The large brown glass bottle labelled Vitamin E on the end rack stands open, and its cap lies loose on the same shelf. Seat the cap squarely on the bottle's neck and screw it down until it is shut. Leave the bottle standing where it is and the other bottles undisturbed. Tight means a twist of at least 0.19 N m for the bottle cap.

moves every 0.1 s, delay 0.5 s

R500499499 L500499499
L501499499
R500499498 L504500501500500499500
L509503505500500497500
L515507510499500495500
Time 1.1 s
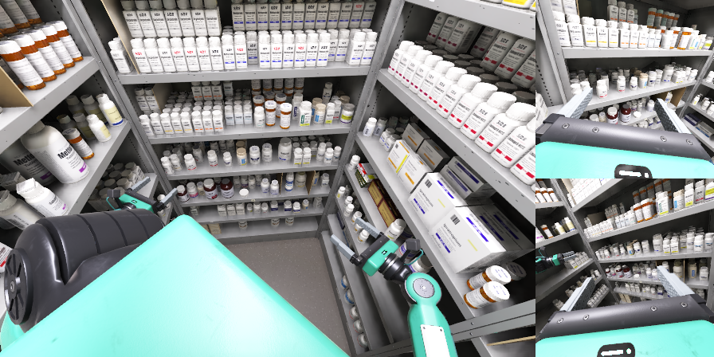C547 R556642334441507580580515558110e576654199 L402646382537511592592510462110e397634239

L521510514498500494500e500505513
L527513516498499492500e500506516
L534515519498499491500e503509519
L540517522497500490500e504510524
L545519523495500489500
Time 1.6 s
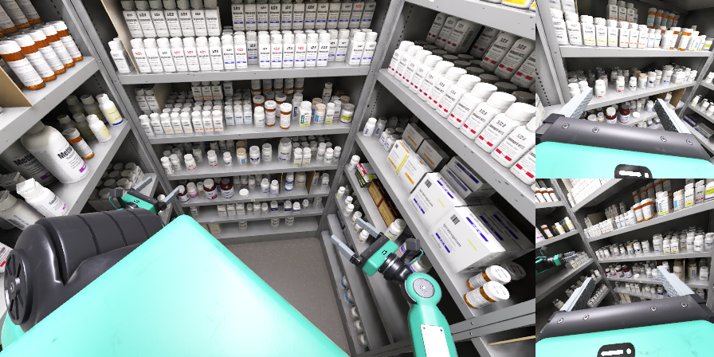C547 R556642334441507580580515558110e576654199 L405648384537510592592507462110e398636242

L551520523494500489500
L557521523494500489500
L562521522493500489500
L564522520492500491500
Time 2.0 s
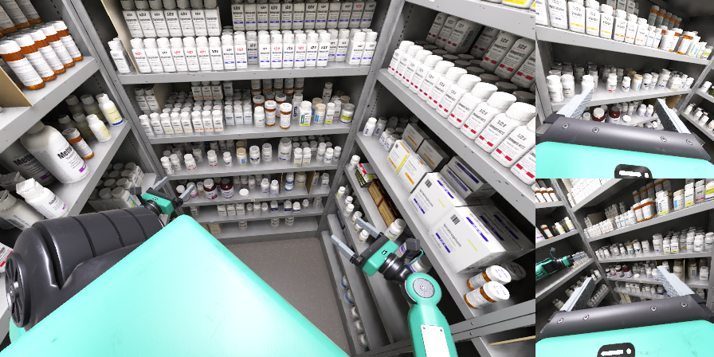C547 R556642334441507580580515558110e576654199 L418654392538508592593494463110e400639250

L565523517491500492500
L564523513491500494500
L562522509491500496500
L559523506491500497500
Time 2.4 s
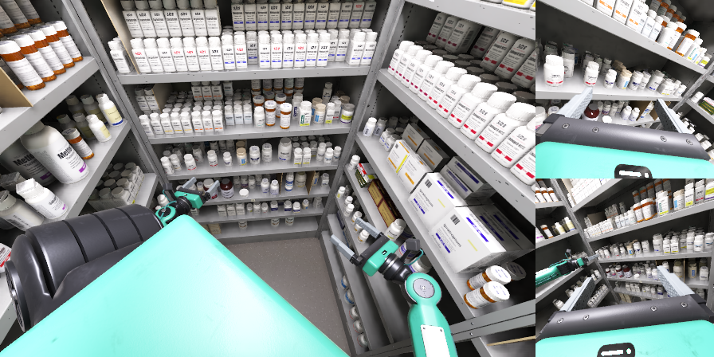C547 R556642334441508580580515558110e576654199 L442664404539509591590474464110e404645264

L553523504492499500500e509497544
L546522503493498502500e508493546
L535521502494497504500e506489546
L525520502496496506500e506487544
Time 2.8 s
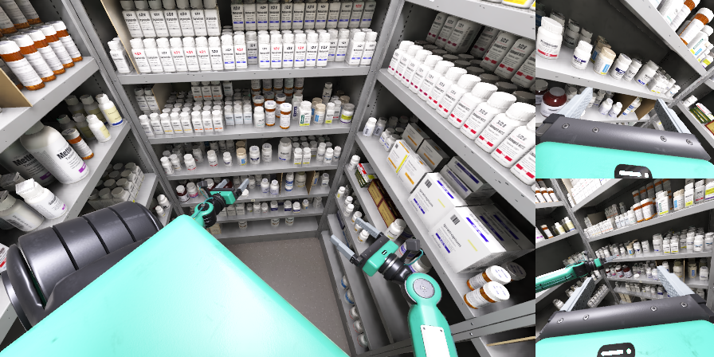C547 R556642334441508580580515558110e576654198 L471674411540517590586460469110e407646283

L515519502497496507500e506486542
L506516504499495508500e506484539
L497513506501494509500e506483537
L489510509502493509500e505483534
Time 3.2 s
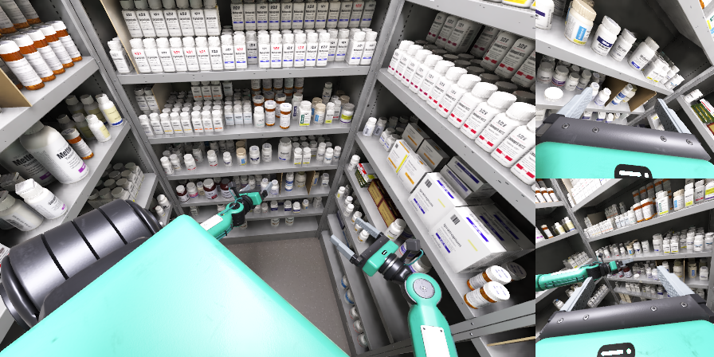C547 R556642334441508580580515558110e576654198 L493685414538527589587457476110e411644302

L482506511503492510500e504482532
L476502513505492510500e503482528
L472498514506493509500e503482524
L470495514507493509500e502482522
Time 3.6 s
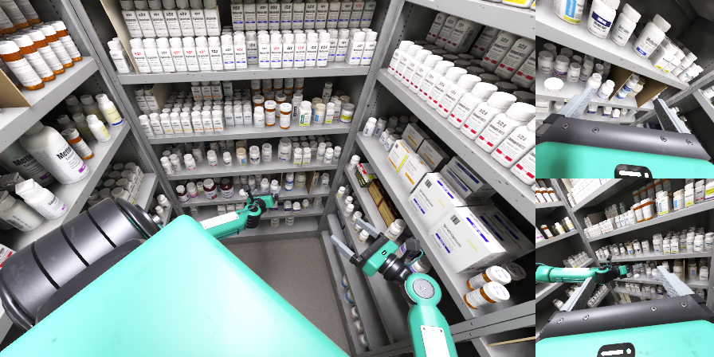C547 R555643333441508580580515558110e576654198 L498693416527532591593466484110e413637319

L470492513507493508500e502484520
L471490513507493507500e501486516
L472488512507494507500e501487514
L475489510507495506500e502489512
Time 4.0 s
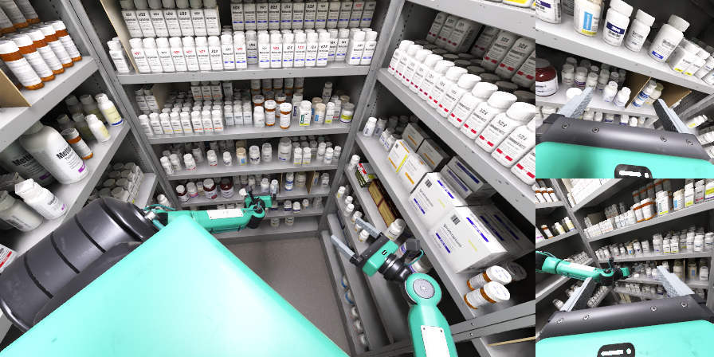C547 R555642333441507580580515558110e576654198 L489696421511529595598481494110e414629331

L477489509506496505500e501490509
L483490506505497504500e500493507
L487492504504497502500e501495505
L492494502502498501500
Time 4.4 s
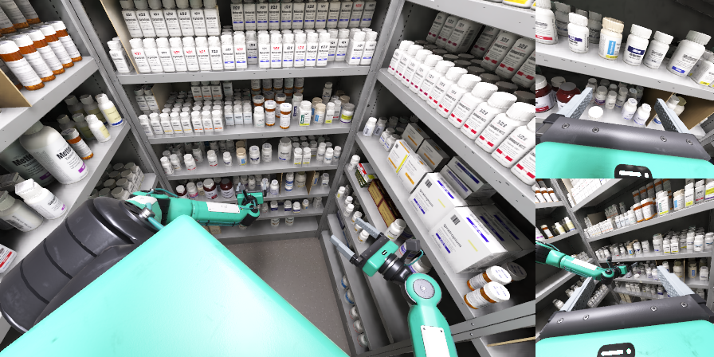C547 R556642333441507580580515558110e576654198 L476693428498519598600493503110e414622338

hold
hold
hold
hold
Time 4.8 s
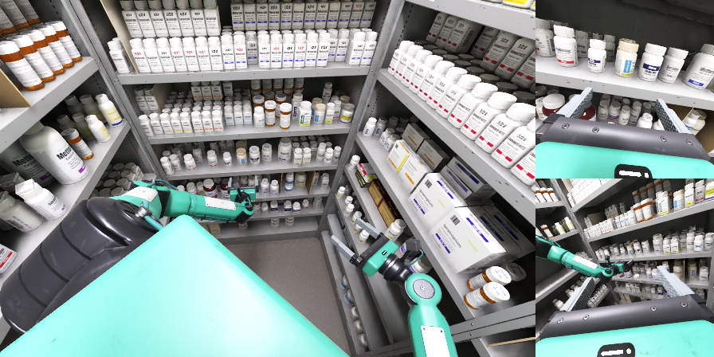C547 R556642333441507580580515558110e576654198 L467689431492510599600499508110e414618342

R500499499
L500498498
hold
L500498498
hold
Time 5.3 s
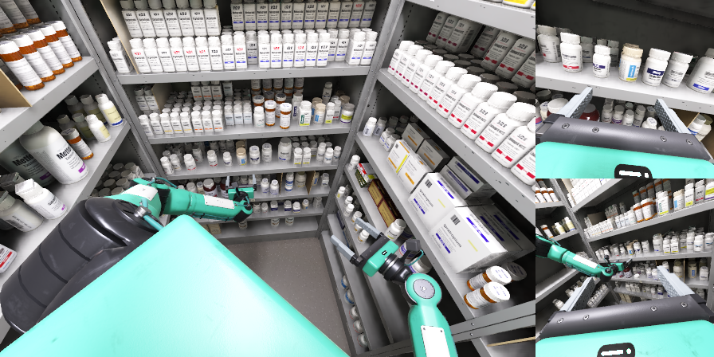C547 R556642333441507580580515558110e576654198 L466688432491509599600500509110e414618342

L500498499
R500500499 L500499499
R500503499e500504501 L500502499e502504501
R500508498e500510501 L501508499e502510501
R500514498e500515501 L501513499e501516500
R500519499e500518501 L500518499e502520500
R500523499e499520501 L500522499e504523499
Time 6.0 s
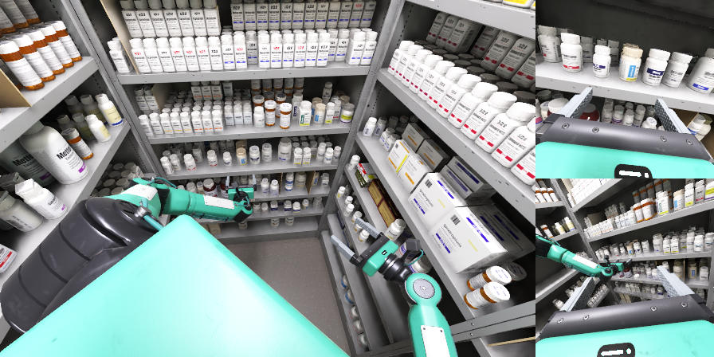C547 R556643333441507580580515558110e576654198 L466688432491509599600500509110e414618342

R500523499e499520501 L500522499e504523499
R501519499e500519501 L500519499e502521500
R500518498e500520501 L500518499e501520500
R500519498e500520501 L500518499e501521500
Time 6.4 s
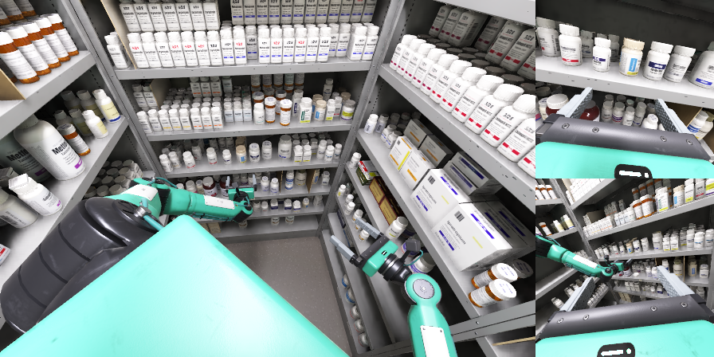C547 R556643333441508580580515558110e576654198 L466689432491509599600500509110e414618342

R500520499e500520501 L500519499e501521500
R500520499e500520501 L500519499e502521500
R500518499e500520501 L500518499e501520501
R500518499e501520501 L500517499e501520501
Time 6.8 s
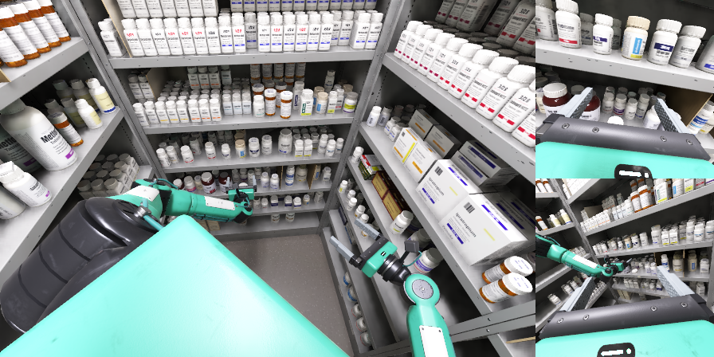C547 R556644333441507580580515558110e575654198 L466690432491509599600500509110e415619342

R500519499e501520501 L500518499e501521500
R500519499e500520501 L500518499e501521500
R500520498e500521501 L500519498e501521500
R500520498e500521501 L500519499e501521500
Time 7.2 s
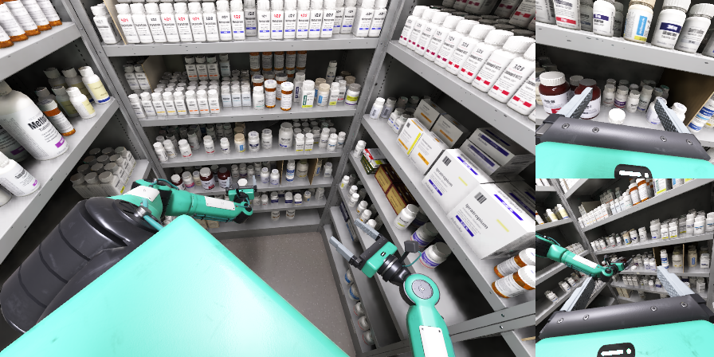C547 R556644333441507580580515558110e575654198 L466690432491509599600500509110e415619342

R500519499e500520501 L500518499e501521500
R500519499e500520501 L500519499e502521500
R500517499e501519501 L500517499e501520500
R501514499e502519502 L500513499e499517501
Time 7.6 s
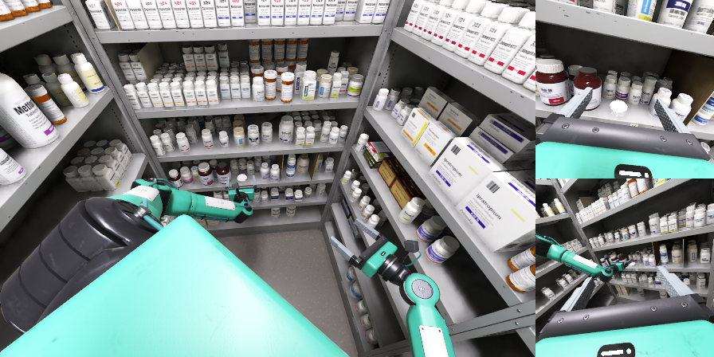C547 R556644333441507580580515558110e575654198 L466690432491509599600500509110e415619342

R500509499e502516502 L500508499e498513502
hold
L500499499
hold
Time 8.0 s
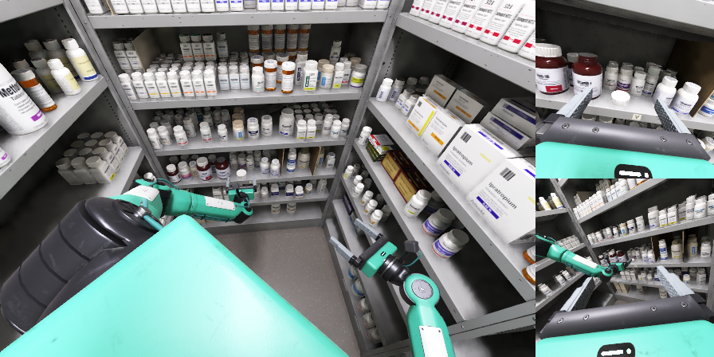C547 R555644333441507580580515558110e575654198 L466690432491509599600500509110e415619342

hold
hold
L499502506501500500466
L498505515
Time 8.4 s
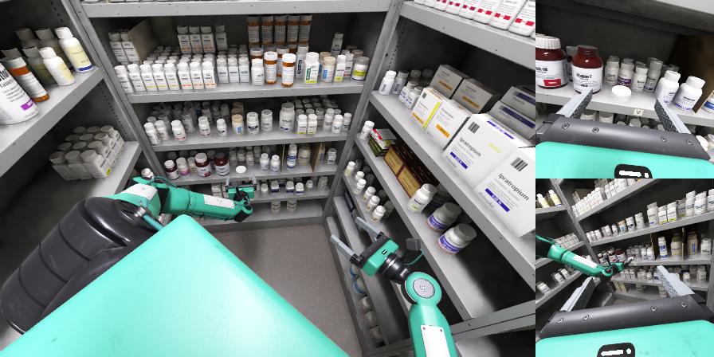C547 R555642334441507580580515558110e576654198 L466688432491509599600500509110e414618342

L497509524
L495511532500500501500
L495511532
L496508530
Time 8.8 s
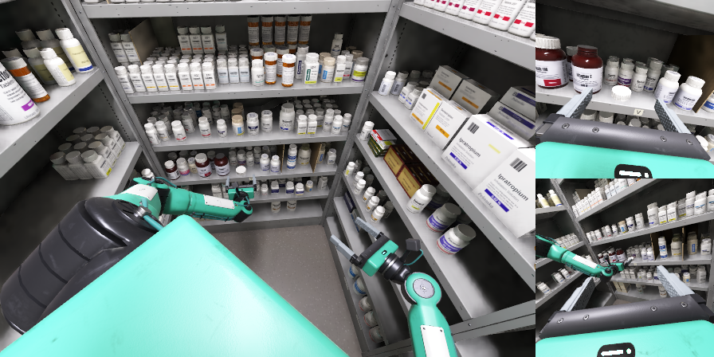C547 R556642334441507580580515558110e576654198 L465688433491509599600500509098e415618342

L498507525
L498506519
L499504512
L500502506
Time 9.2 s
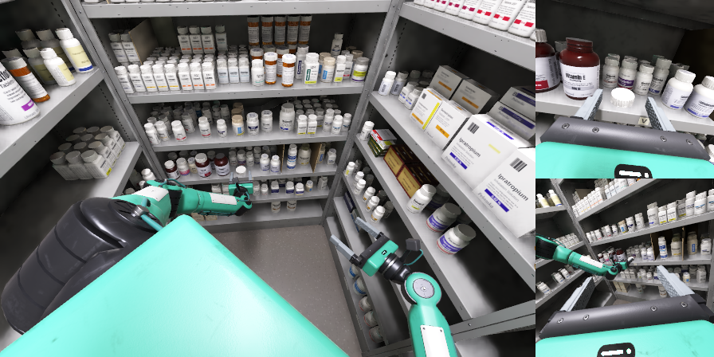C547 R555642333441508580580515558110e576654198 L463693446491508599600500509076e425622344

hold
hold
hold
L499498499500500500464
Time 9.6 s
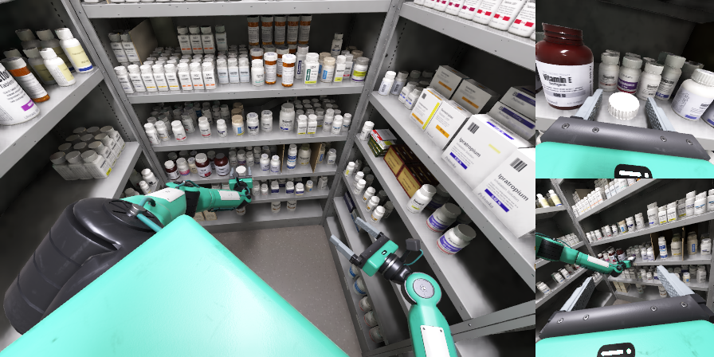C547 R555642333441508580580515558110e576654198 L462697455491508599600501509076e436625344

hold
hold
hold
L500495499501499500500
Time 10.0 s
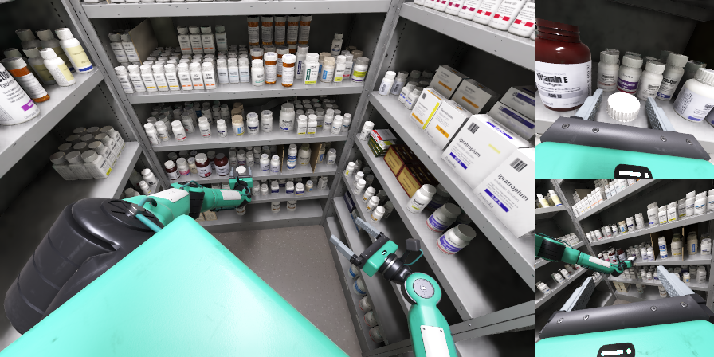C547 R555642333441507580580515558110e576654198 L463697456491509599600500509076e437625344

L500489499501497500500
L499478499500493500500
L499467498500490500500
L499461498500487499500
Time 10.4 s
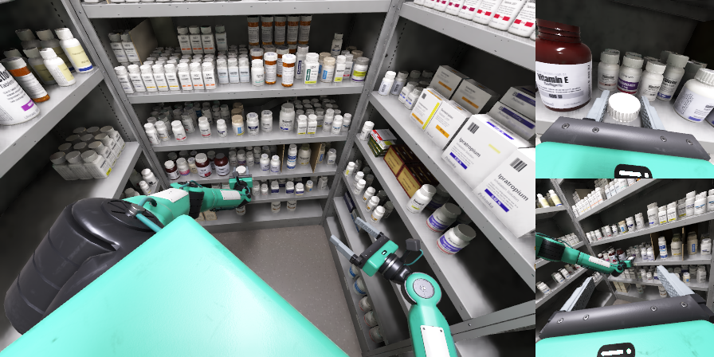C547 R555642333441507580580515558110e576654198 L462697456491509599600500509053e437625344

L498461499500485499500
L498464499501484500500
L497469499501484501500
L498477499500487501500
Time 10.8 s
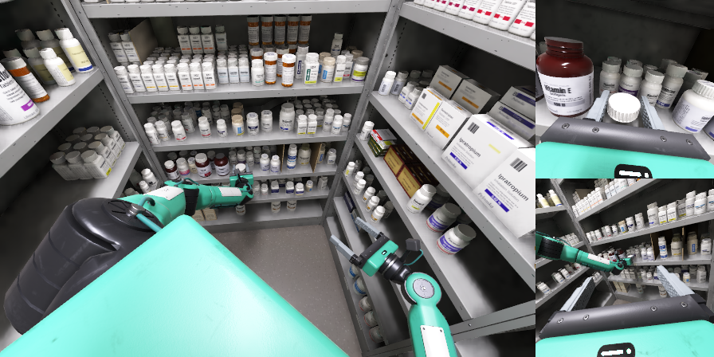C547 R555642333441507580580515558110e576654198 L462689456481508598598500519053e431622346

L499485498500491500500
L499491498500494500500
hold
L500497499501500500500
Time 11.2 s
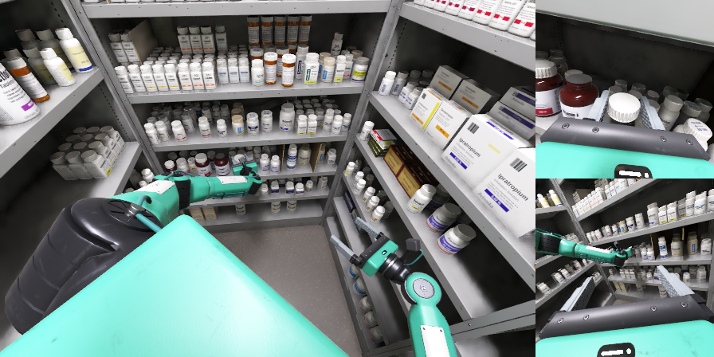C547 R555642333441507580580515558110e576654198 L461673456459509591591500542053e430619348

hold
hold
hold
hold
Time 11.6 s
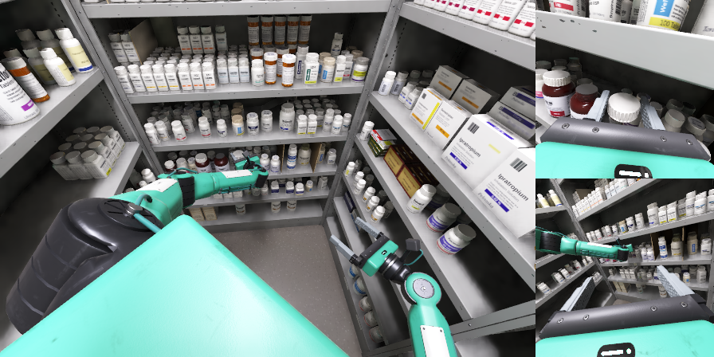C547 R555642333441507580580515558110e576654198 L460670455450509586586500550053e432618349

L500498500
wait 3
L496496498500497500500
L489494498500493500500
L480493499500489500500
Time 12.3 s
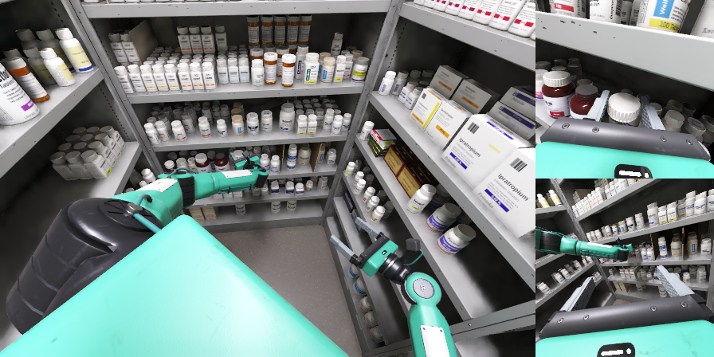C547 R555642333441507580580515558110e576654198 L460669456450508586587500550053e432618349

L472494499500486500500
L465496499500485500500e507497504
L463498498500485500500
L467499498500487500500
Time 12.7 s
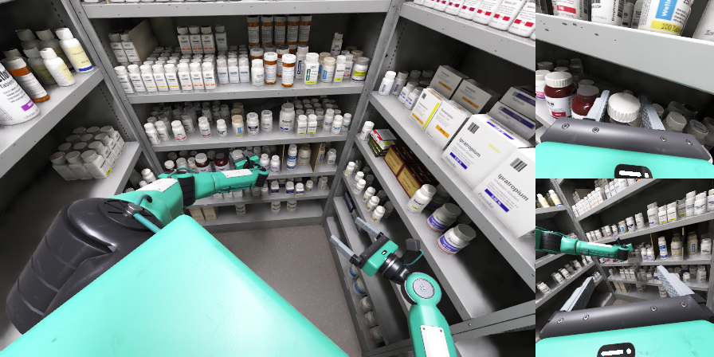C547 R555642333441507580580515558110e576654198 L458668455446509584584500554053e432618349

L476501498500491500500
L486504498500495500500
L495506498
L500507499
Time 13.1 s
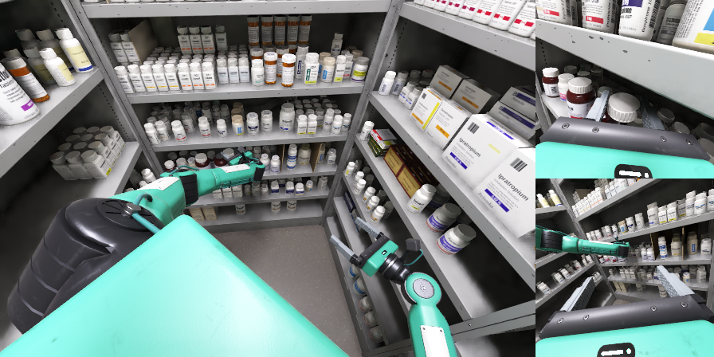C547 R555642333441507580580515558110e576654198 L444667455429509570570500571053e434617351

L500507499
L500505499
L500503499
hold
